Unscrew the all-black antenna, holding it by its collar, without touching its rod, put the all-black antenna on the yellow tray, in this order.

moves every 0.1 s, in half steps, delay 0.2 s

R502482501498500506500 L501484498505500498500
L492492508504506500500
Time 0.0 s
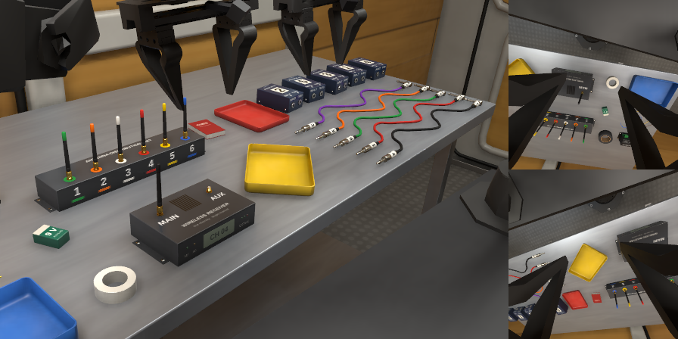C527 R525550423502600500428502431066 L488550387499600498427498432066

L483504525504516500500
L469518541502526501500
L459528556502534501500
L452530560502538501500
L455532559504542502500
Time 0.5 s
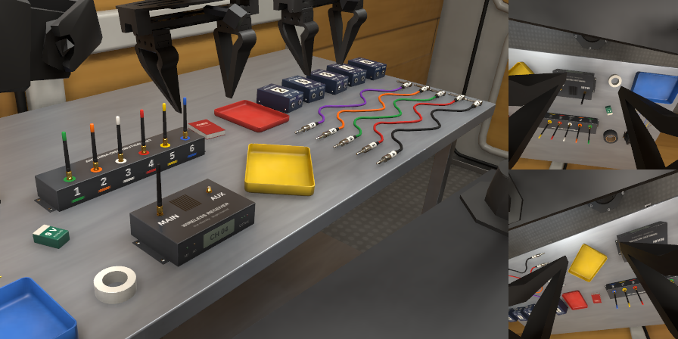C527 R525550423502600500428502431066 L487552389499600497422498438066

L459532556504544502500
L462532553504544502500
L465532550504544502500
L466532549504544502500
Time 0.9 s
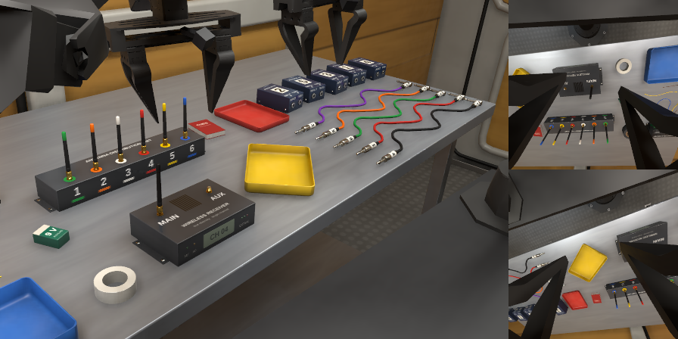C527 R525550423502600500428502431066 L480559397497600496409496458066

L468534545504544502500
L469538541502544501500
L471540538501544503500
L471542533501544503500
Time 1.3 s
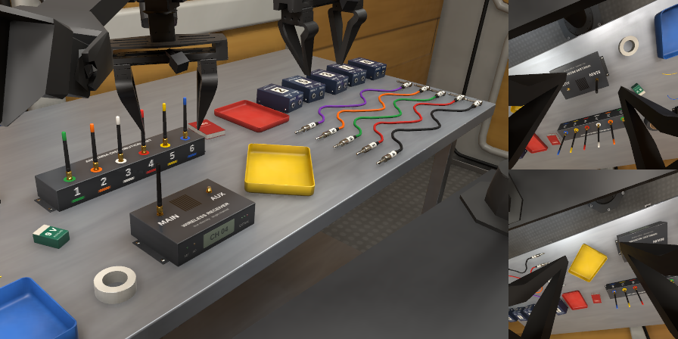C527 R525550423502600500428502431066 L476567404495600495402494483066

L474542530502544501500
L478542525502546501500
L482546523501546503500
L485548520501546503500
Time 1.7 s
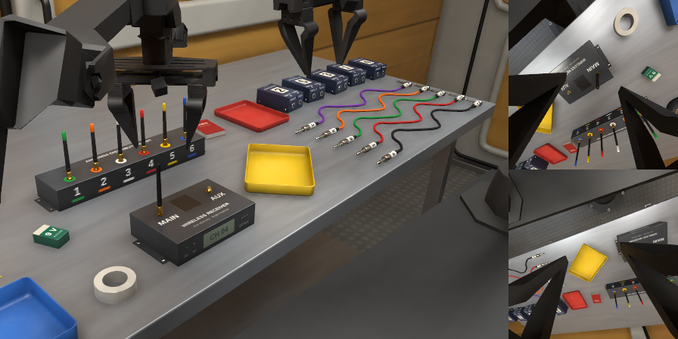C527 R525550423502600500428502431066 L472575409493600495401493509066

L488548517501546503500
L490548513501546503500
L492542509501542503500
L495532507502536501500
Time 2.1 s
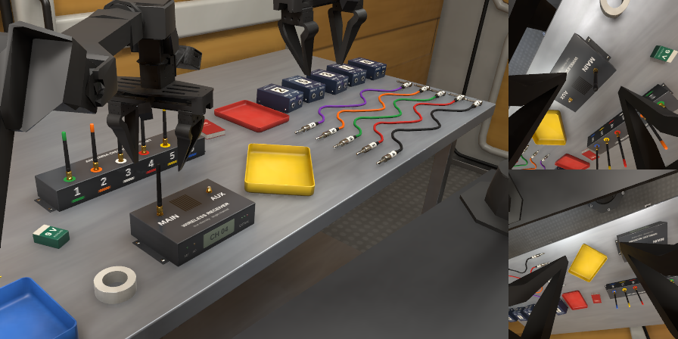C527 R525550423502600500428502431066 L471584412491600497407493535066

L498520506502526501500
L498510504502518501500
hold
L501496503504506500500
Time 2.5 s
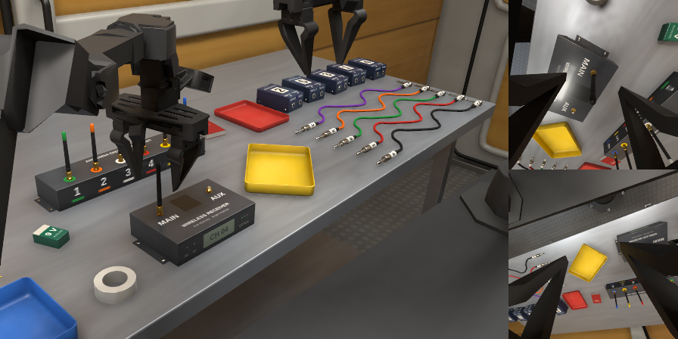C527 R525550423502600500428502431066 L470591413490599498416492554066

hold
hold
L501490503503502499478
L498516504502502501500
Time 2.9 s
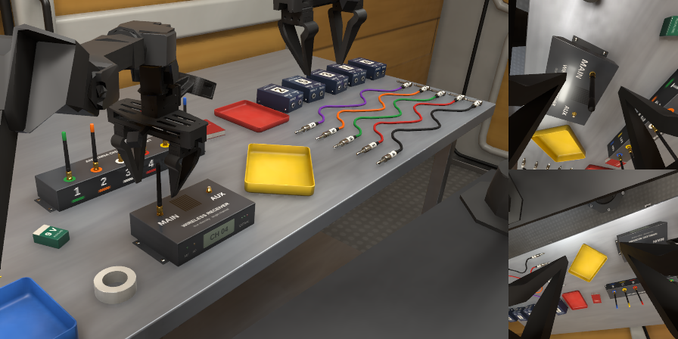C527 R525550423502600500428502431066 L469593413489599498418492557066

L493544506500500500500
L493558506
L494552504
L494530504
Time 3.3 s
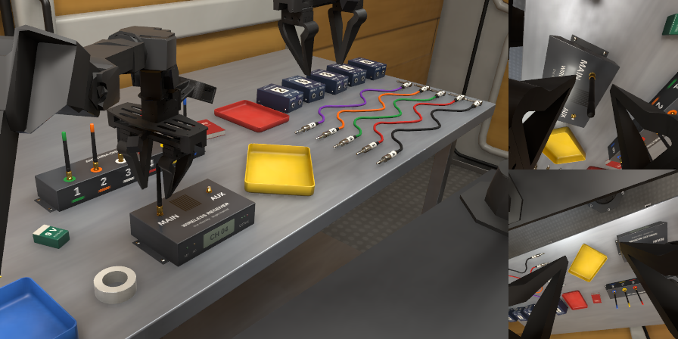C527 R525550423502600500428502431066 L469595413489599498419492558044

L494514504504498502500
hold
hold
hold
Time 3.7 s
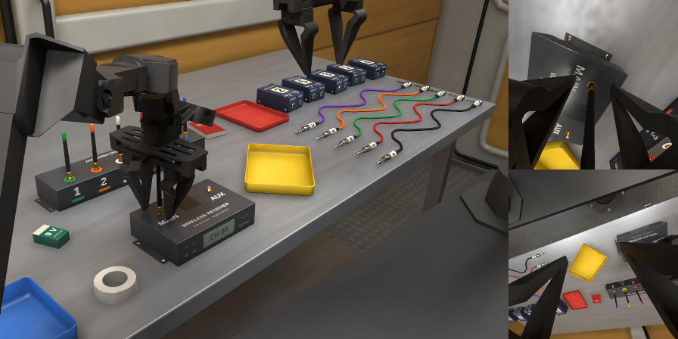C527 R525550423502600500428502431066 L469604414489599497419492558044

L494494504502500501478
hold
hold
hold
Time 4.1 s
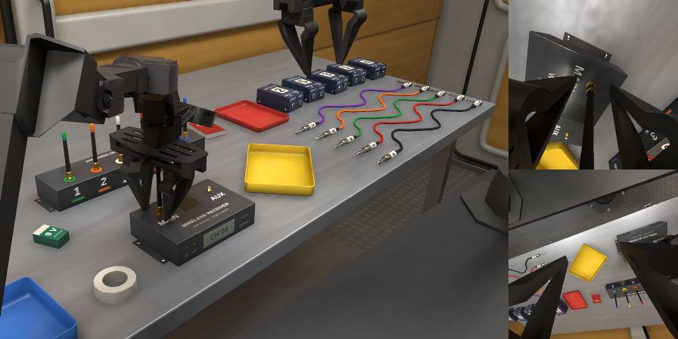C527 R525550423502600500428502431066 L469604414488599498419492558042

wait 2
L504478506504498495500
L511464509508498492500
L511460509
L511460511
hold
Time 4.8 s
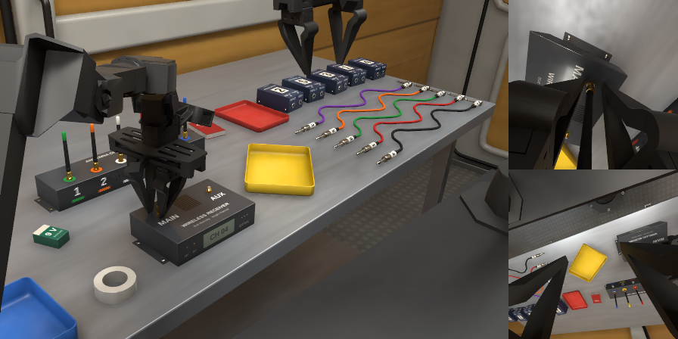C527 R525550423502600500428502431066 L469604414490599497418493557022

hold
hold
L504460515510500498500
L504456517
L504456517511500496500
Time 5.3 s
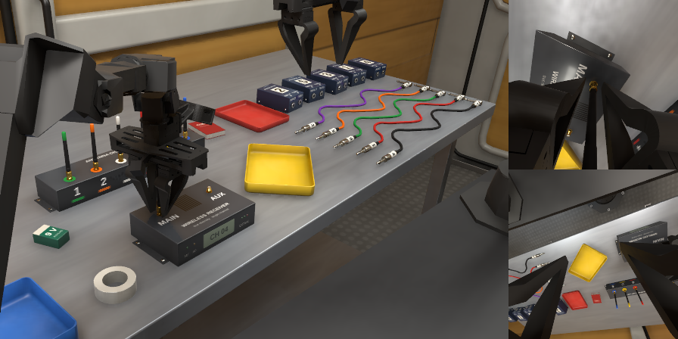C527 R525550423502600500428502431066 L470604414491600497418494557022

hold
L502466512
hold
hold
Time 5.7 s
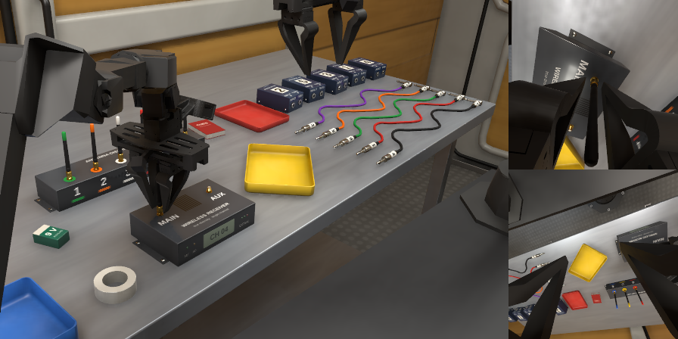C527 R525550423502600500428502431066 L471602414492600497418495557022

L499468508507500499500
L498470506506500501478
hold
hold
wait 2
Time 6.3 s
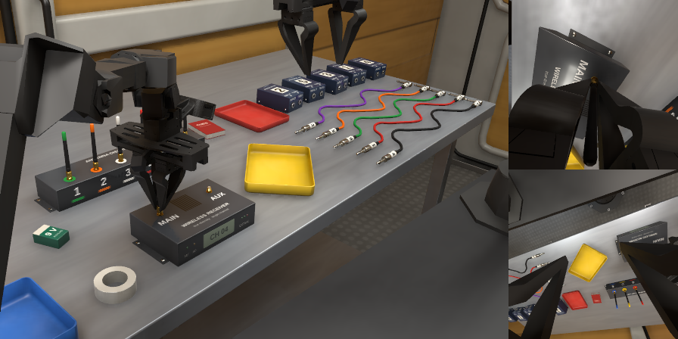C527 R525550423502600500428502431066 L470602414492600497418495557008

hold
L499470506507492499500
L499470506509456499500
L499470506513414499500
L499472506515384500500
L502472505517370501500
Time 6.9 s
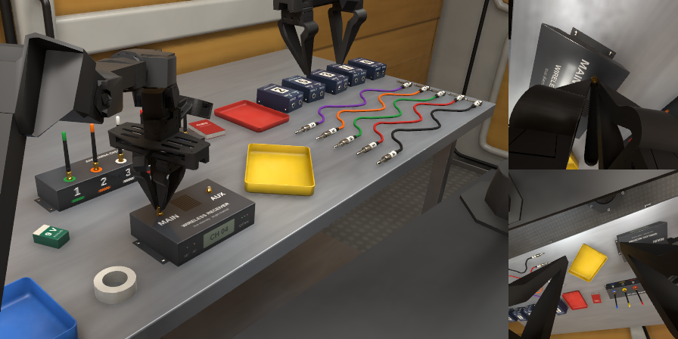C527 R525550423502600500428502431066 L470602414492600498415494552008

L502472505517368501500
L504472506517366501500
L507472505518368499500
L507470505518368499500
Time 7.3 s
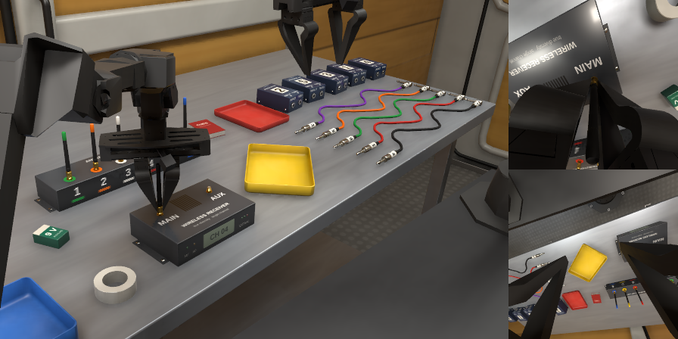C527 R525550423502600500428502431066 L470602414491600498404491475008

L508472506518368499500
L510472507518368499500
L509472508520368500500
L511472509520368500500
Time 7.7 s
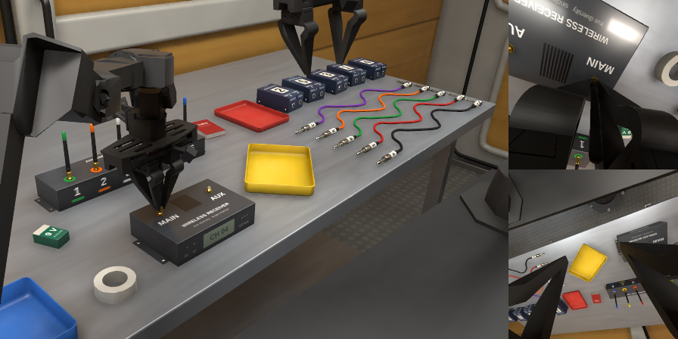C527 R525550423502600500428502431066 L469602414491600497441492420008

L511472509520368500500
L512472512522370501500
L512472512522370501500
L512472514522368501500
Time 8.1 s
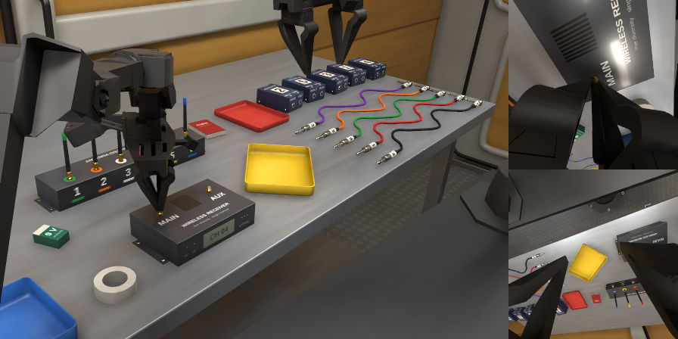C527 R525550423502600500428502431066 L469602413491599496523498403008

L511472515523368501500
L511472515523376501500
L510472517520412500500
L507472518518452499500
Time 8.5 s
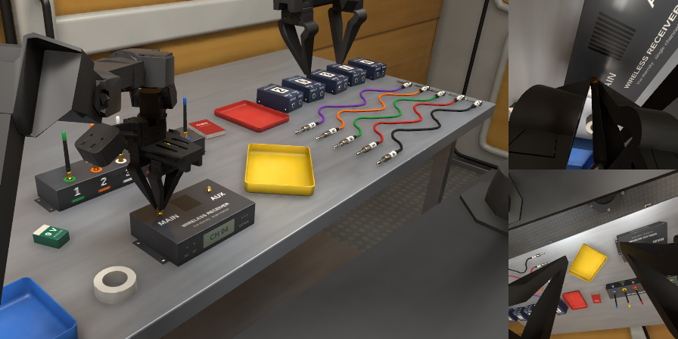C527 R525550423502600500428502431066 L469602413491599495578504438008

L507472518
hold
L507472518514498497514
hold
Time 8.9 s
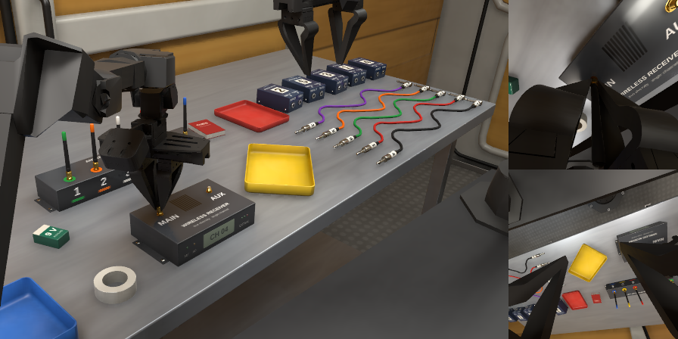C527 R525550423502600500428502431066 L470602413491599495596507473008

L504474515512500498500
hold
L504472506505508498500
L504472506503546499500
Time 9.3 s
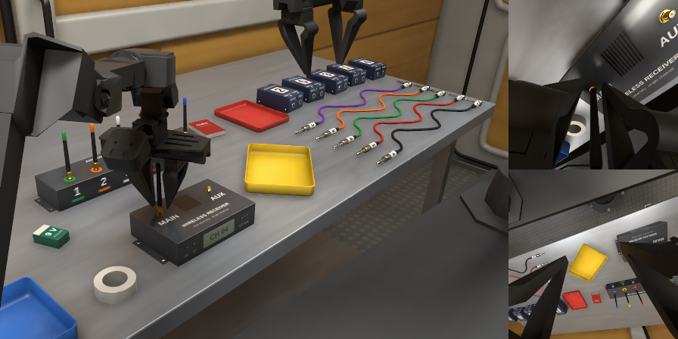C527 R525550423502600500428502431066 L470602414491600498596508473022

L504472506499592497500
L503472508496624498500
L503472508494638498500
L503472508494642498500
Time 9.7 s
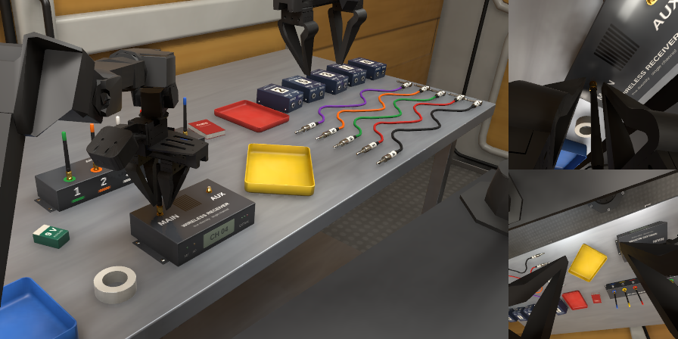C527 R525550423502600500428502431066 L470602414492600497584506445022

L503472508494644498500
L505472509495644496500
L505474509495644496500
L505474509495644496500
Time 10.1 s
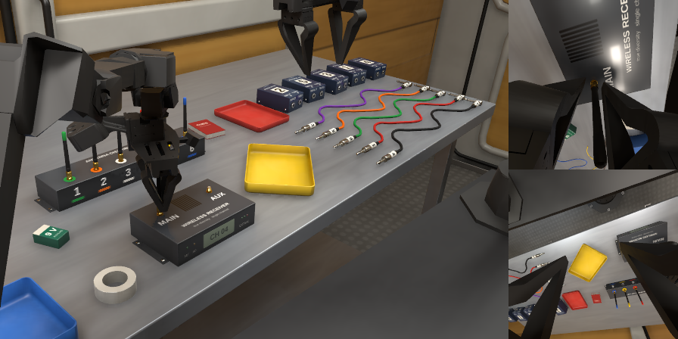C527 R525550423502600500428502431066 L470602414491600497517499402022

L502472510494644498500
L502472510494644498500
L502472510494644498500
L502474510495644496500
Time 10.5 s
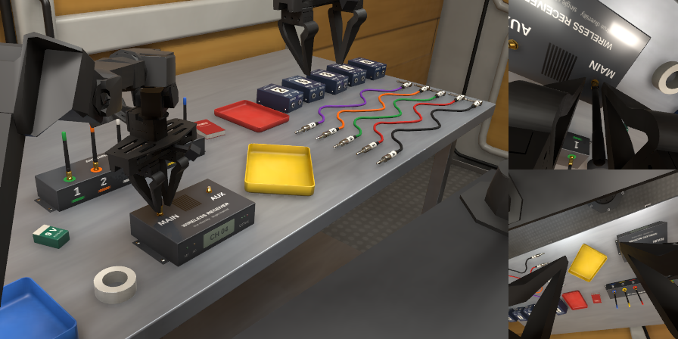C527 R525550423502600500428502431066 L470602414492600497439492421022

L502474510495644496500
L502476510495644496500
L502476510497644497500
L502476510496644498500
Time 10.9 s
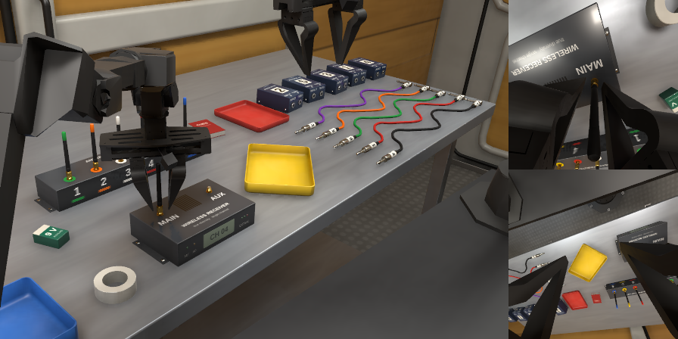C527 R525550423502600500428502431066 L470602414492600497402491482022

L503476508494644498500
L502476505494644498500
L504476506494644498500
L504476506494644498500
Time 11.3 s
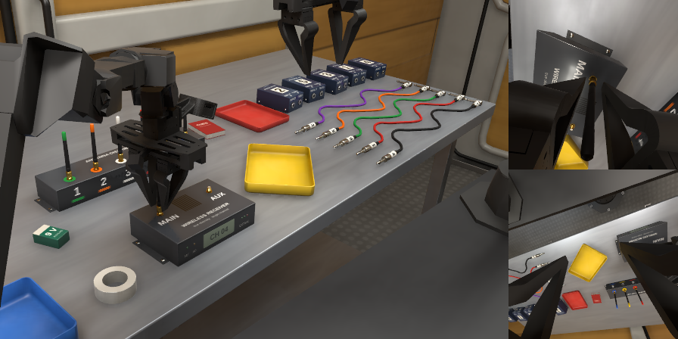C527 R525550423502600500428502431066 L470602414492600498427495569022

L504474506494644498500
L504474506494644498500
L504474506494646498500
L504474506494644498500
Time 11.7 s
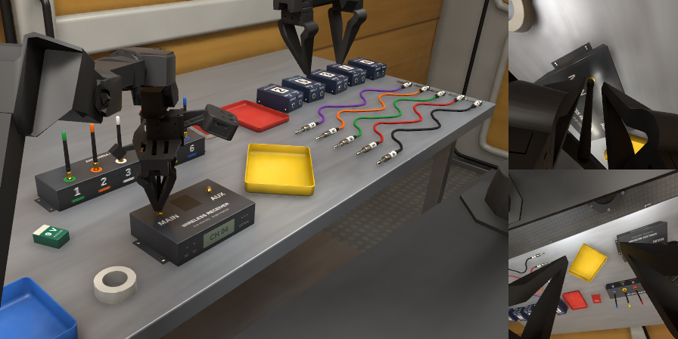C527 R525550423502600500428502431066 L470602415492600498502502600022

L504474506494638498500
L504474506498598499500
R504484502500500504500 L504474506501554498500
hold
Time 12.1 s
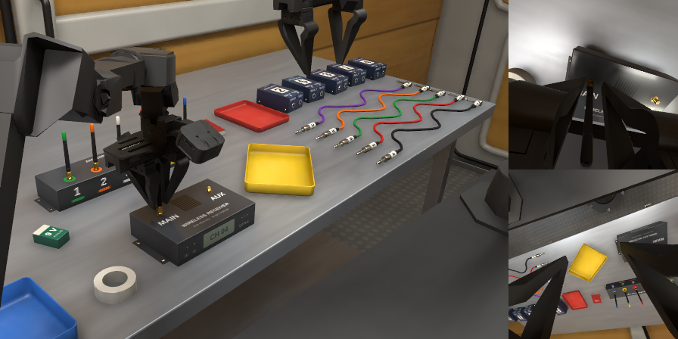C527 R525550423502600500428502431066 L470602414492600498567507574022

hold
L502478501504500500500
L499482497502498501500
hold
L499482497
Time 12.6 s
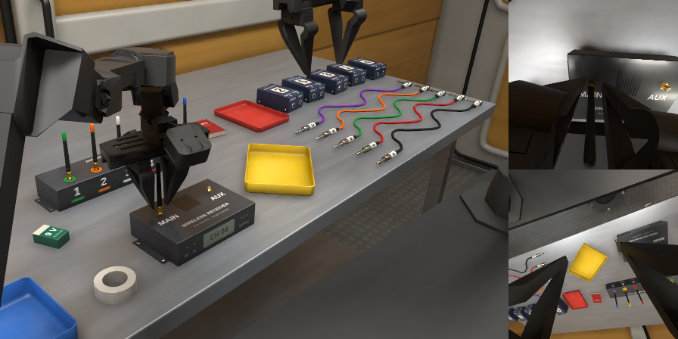C527 R525550423502600500428502431066 L470602414492600497582509556022

hold
hold
L499480502504500500487
L501480503
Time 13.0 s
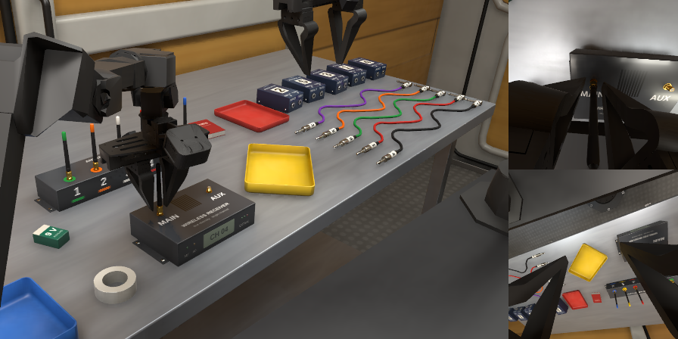C527 R525550423502600500428502431066 L470602413491600496582510557022

L499480502
L499480502504498500497
hold
hold
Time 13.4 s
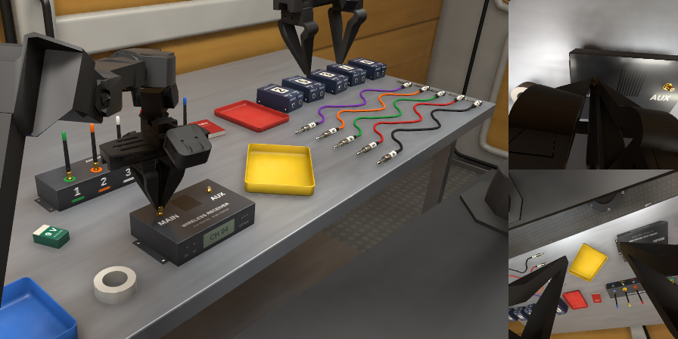C527 R525550423502600500428502431066 L470602413491600496582510557008

L499480502506476501500
L499480502510432502500
L499480502514390504500
L499480502516366503500
L499480502518360503500
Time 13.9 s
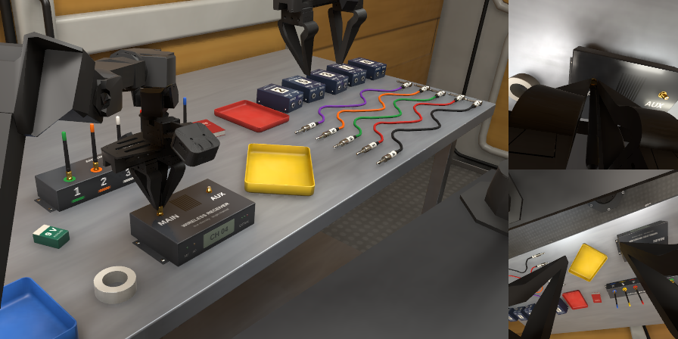C527 R525550423502600500428502431066 L470602413491600496568509573008

L499480502518358503500
L499480502515356504500
L499480502515356504500
L499480502515356504500
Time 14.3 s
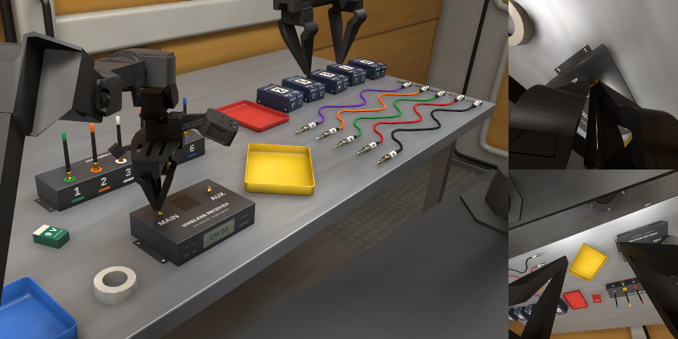C527 R525550423502600500428502431066 L470602414491600497494503600008

L499480502515356504500
L499480502515356504500
L499480502515358504500
L499482502515358504500
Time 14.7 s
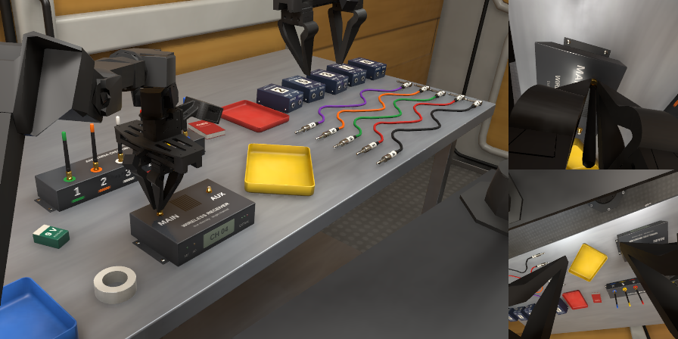C527 R525550423502600500428502431066 L470602414491600497422495562008

L499482502516358503500
L499482502516356503500
L500482500516356503500
L500482500516356503500
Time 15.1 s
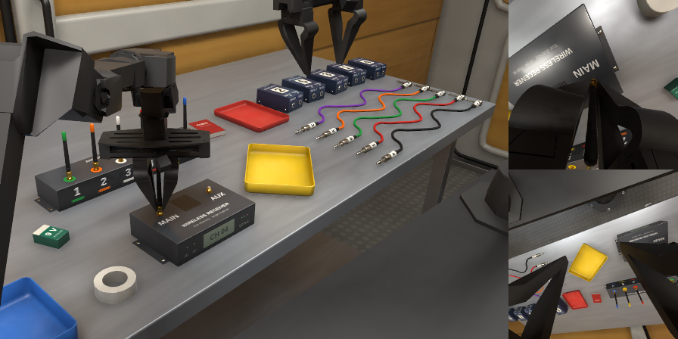C527 R525550423502600500428502431066 L470602414491600497402491485008

L500482500516358503500
L500480500516358503500
L500480500516356503500
L499480502516356503500
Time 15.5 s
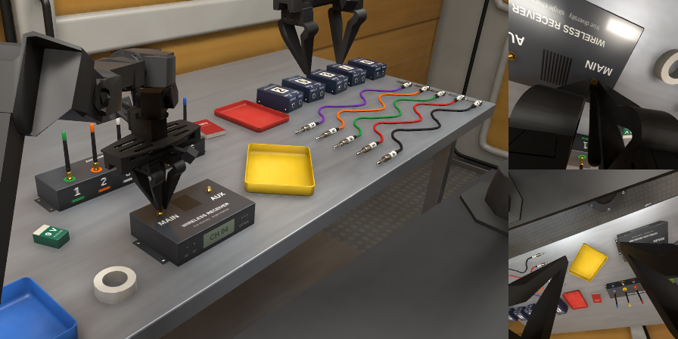C527 R525550423502600500428502431066 L470602414491600497445492417008

L499480502516356503500
L499480502516358503500
L499480502516358503500
L499480502516356503500
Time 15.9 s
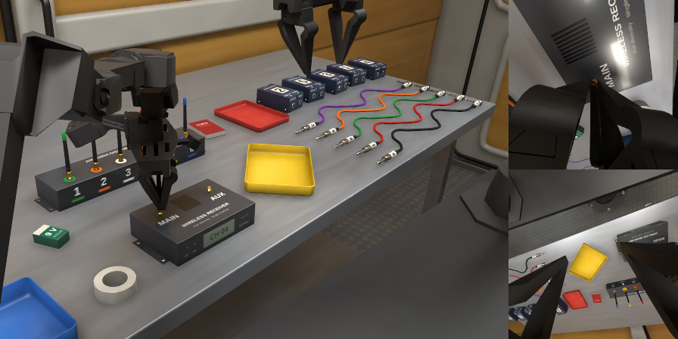C527 R525550423502600500428502431066 L470602414491600497524499403008

L499480502516356503500
L499480502514382502500
L499482502510426502500
hold
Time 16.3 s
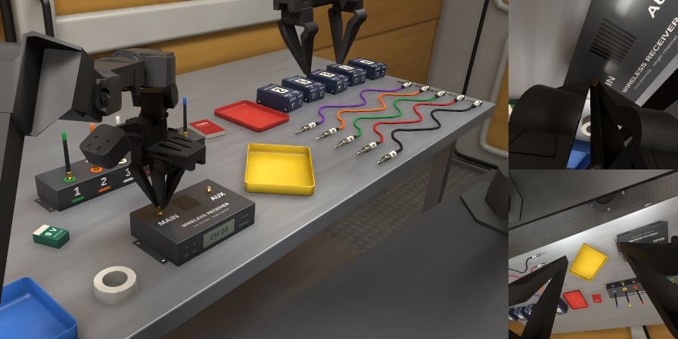C527 R525550423502600500428502431066 L470602413491600497587506452008

L499482502504488500500
hold
L499482502504498500514
hold
